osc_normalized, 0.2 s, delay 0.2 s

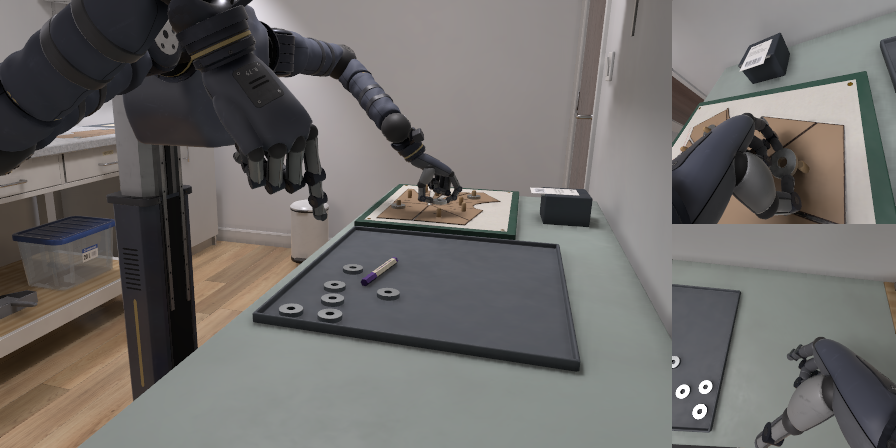R 425 -456 255, -26 48 -84, 88 -23 -41, 72, tips 15 -12 123, 15 106 124, 6 44 75, -10 40 66, -21 39 60. L 443 407 49, 10 -14 -99, -83 -55 0, 20, tips 17 -22 106, 17 -70 108, 7 -44 65, -10 -42 58, -22 -41 52. Base. Camera 687 -977 363, -34 90 -26, 94 35 0

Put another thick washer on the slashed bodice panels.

[0.000, 0.000, 0.000, 0.000, 0.000, 0.000, -0.50, 0.000, 0.000, 0.000, 0.000, 0.000, 0.000, 0.000, 0.000, 0.000, 0.000, 0.000, 0.000, 0.000, 0.000, 0.000, 0.011, -0.032, -0.020, 0.000, 0.000, 0.000, 0.89, 0.000, 0.000, 0.000, 0.000, 0.000, 0.000, 0.000, 0.000, 0.000, 0.000, 0.000, 0.000, 0.000, 0.000, 0.000, 0.000, 0.000, 0.000]
